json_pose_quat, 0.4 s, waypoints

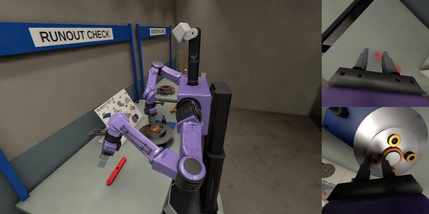R 321 -26 971, -1 0 -100, -64 76 1, 33. L 448 424 1036, 46 19 -87, 37 -93 0, 40. Base. Camera 77 903 1551, 16 -89 -43, -99 -16 -4
{"right": {"position": [0.321, -0.026, 0.971], "rotation": [0.006, 0.343, -0.939, -0.002], "gripper": 0.033}, "left": {"position": [0.448, 0.424, 1.036], "rotation": [0.050, -0.949, -0.184, -0.252], "gripper": 0.040}, "base": [0.000, 0.000, 0.000]}

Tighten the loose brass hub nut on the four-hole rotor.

{"right": {"rotation": [0.005, 0.329, -0.944, -0.002], "gripper": 0.017}, "left": {"position": [0.448, 0.423, 1.036]}}
